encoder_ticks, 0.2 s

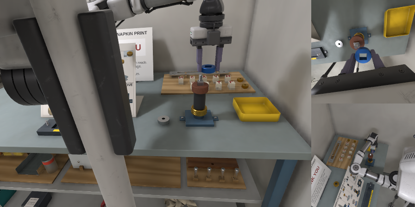R joints -5 103 77 111 73 96 66, 508 -352 211, 0 0 -100, 9 -100 0, 44. Torso joints 673. Base. Camera -75 -261 407, 87 13 -48, 11 -99 -7
1989,3224,2930,3315,2878,3144,2800,44,673,0,0,2048

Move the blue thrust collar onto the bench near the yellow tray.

2058,3206,2967,3308,2911,3119,2844,34,673,0,0,2048
